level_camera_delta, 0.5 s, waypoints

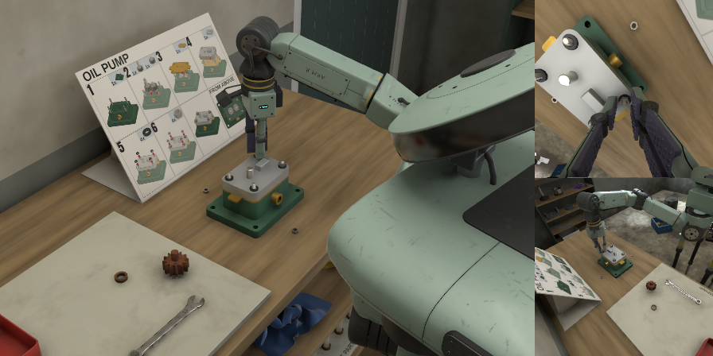R -12 738 1168, 0 100 0, -25 0 97, 19. Base. Camera 848, 1 57 82, 100 -1 0

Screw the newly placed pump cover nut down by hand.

R500500500500374500500 B500500500
